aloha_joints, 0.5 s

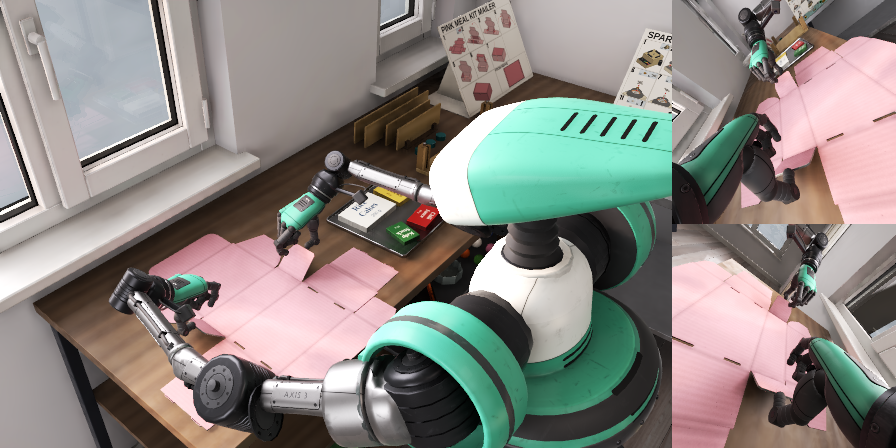R joints 64 21 -37 46 87 -76 -76, 635 -141 52, 4 18 -98, 19 96 18, 28, tips 16 17 106, 16 77 108, 6 44 74, -10 40 66, -21 39 60. L joints 69 22 -49 43 96 -73 -77, 637 130 52, 3 -17 -99, -17 97 -17, 29, tips 16 -17 107, 16 -77 108, 6 -44 75, -10 -40 66, -21 -39 60. Torso joints 222. Base. Camera -190 661 998, 53 -60 -60, -75 -66 -1
[1.205, 0.384, -0.854, 0.748, 1.681, -1.274, -1.341, 0.30, 0.016, -0.017, 0.107, 0.016, -0.077, 0.108, 0.006, -0.044, 0.075, -0.010, -0.040, 0.066, -0.021, -0.039, 0.060, 1.125, 0.370, -0.654, 0.795, 1.523, -1.327, -1.321, 0.29, 0.016, 0.017, 0.106, 0.016, 0.077, 0.108, 0.006, 0.044, 0.074, -0.010, 0.040, 0.066, -0.021, 0.039, 0.060, 0.222, 0.000, 0.000, 0.000]

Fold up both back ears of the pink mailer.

[1.216, 0.328, -0.865, 0.773, 1.652, -1.245, -1.261, 0.26, 0.016, -0.020, 0.106, 0.016, -0.075, 0.108, 0.006, -0.044, 0.075, -0.010, -0.040, 0.066, -0.021, -0.039, 0.060, 1.131, 0.320, -0.670, 0.837, 1.491, -1.293, -1.230, 0.26, 0.016, 0.020, 0.106, 0.016, 0.074, 0.108, 0.006, 0.044, 0.074, -0.010, 0.040, 0.066, -0.021, 0.039, 0.060, 0.221, 0.000, 0.000, 0.000]
